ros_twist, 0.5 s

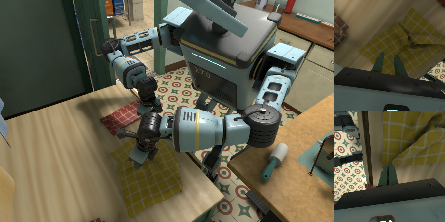R 385 -121 223, -1 10 -100, 100 5 0, 2. L 604 46 300, 7 -21 -98, -96 -29 -1, 28. Base. Camera 892 406 974, -56 -48 -68, -68 74 4

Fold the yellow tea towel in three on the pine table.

right_twist: {linear: {x: 0.042, y: 0.082, z: 0.001}, angular: {x: -0.01, y: 0.01, z: 0.19}}
right_gripper: {position: 0.004}
left_twist: {linear: {x: 0.009, y: 0.120, z: 0.001}, angular: {x: 0.00, y: 0.00, z: 0.19}}
left_gripper: {position: 0.028}
cmd_vel: {linear: {x: -0.023, y: -0.005}, angular: {z: -0.179}}
